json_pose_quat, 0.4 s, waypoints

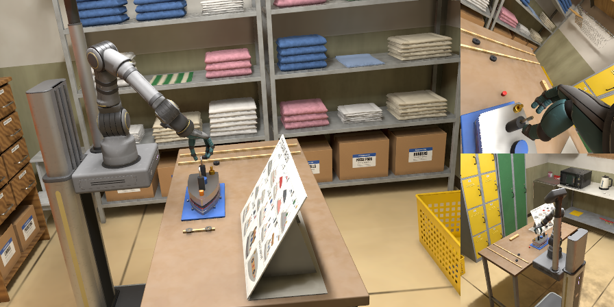R 383 -152 151, 0 0 -100, 87 49 0, 32, tips 13 17 104, 20 62 106, 5 61 105. Base. Camera 519 -1642 728, -2 93 -36, 100 -1 -9
{"arm": {"position": [0.383, -0.152, 0.151], "rotation": [0.001, -0.504, -0.864, -0.001], "gripper": 0.032, "thumb": [0.013, 0.017, 0.104], "index": [0.020, 0.062, 0.106], "middle": [0.005, 0.061, 0.105]}, "base": [0.000, 0.000, 0.000]}

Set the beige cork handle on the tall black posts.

{"arm": {"position": [0.383, -0.152, 0.168], "rotation": [0.002, -0.503, -0.864, -0.002]}}
